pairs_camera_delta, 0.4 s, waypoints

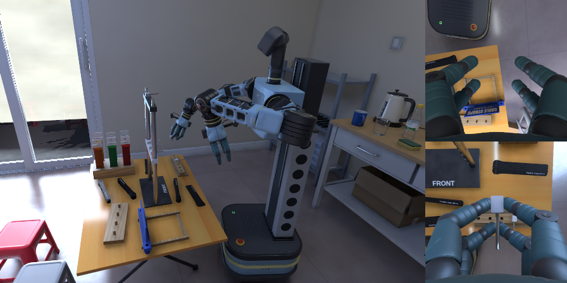R -229 -27 1540, -48 86 19, -35 -38 85, 10, tips 18 -12 130, 19 14 131, -19 5 127, -19 -5 127. L 35 53 957, 24 86 44, 19 41 -89, 46, tips 19 31 131, 19 -31 131, -19 -31 131, -19 31 131. Base. Camera 1303, 6 -91 -40

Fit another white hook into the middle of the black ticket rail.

R: position x=+13 y=-81 z=-152 rotation rx=-0.2 ry=-0.2 rz=-0.3 grip=-10 thumb thumb_x=+0 thumb_y=+18 thumb_z=-9 index index_x=+0 index_y=-30 index_z=-17 middle middle_x=+0 middle_y=-20 middle_z=-12 ring ring_x=+0 ring_y=+20 ring_z=-12 | L: position x=+0 y=+0 z=+0 rotation rx=+0.0 ry=+0.0 rz=+0.0 grip=+1 thumb thumb_x=+0 thumb_y=+0 thumb_z=+0 index index_x=+0 index_y=+0 index_z=+0 middle middle_x=+0 middle_y=-1 middle_z=+0 ring ring_x=+0 ring_y=+0 ring_z=+0 | base forward=+0 left=+0 turn_left=+0.0
